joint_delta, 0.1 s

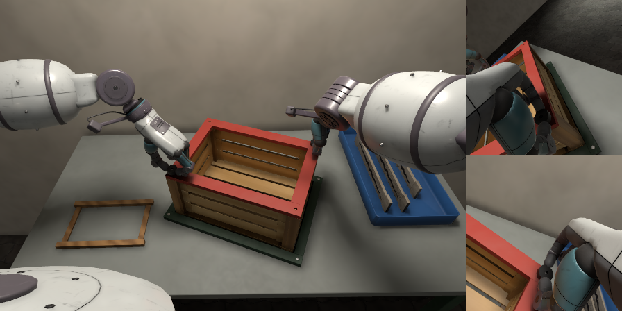R joints 168 35 -138 102 87 -42 62, 838 -158 187, 0 1 -100, 100 8 0, 10, tips 24 36 133, 26 78 135, 9 56 78. L joints -19 121 58 115 134 -56 -51, 619 177 185, 1 -1 -100, 0 100 -1, 11, tips 25 -36 133, 26 -77 135, 9 -56 79. Torso joints 285. Base. Camera 191 -175 764, 65 28 -71, 36 -93 -3

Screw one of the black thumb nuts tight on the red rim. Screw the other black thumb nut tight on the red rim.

R459489569503424325728490t502508498i502490496m500500500 L447542549440569375297489t500490497i502509496m500500500 B500500500
